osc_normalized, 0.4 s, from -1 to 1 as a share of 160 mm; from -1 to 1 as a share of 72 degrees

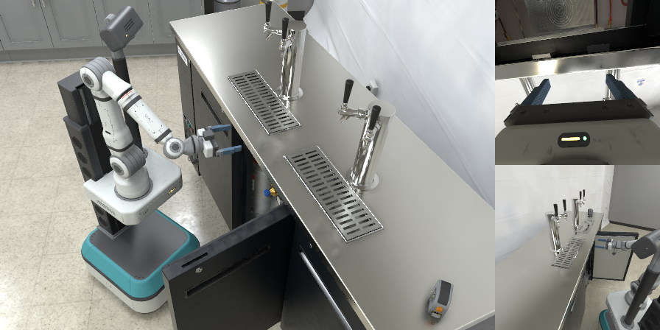R 438 215 1045, 51 86 -7, -86 51 3, 110. Camera 1256 -775 2192, -42 56 -71, 79 62 2

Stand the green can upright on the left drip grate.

[0.311, -0.028, -0.485, -0.026, 0.019, 0.058, -1.00]
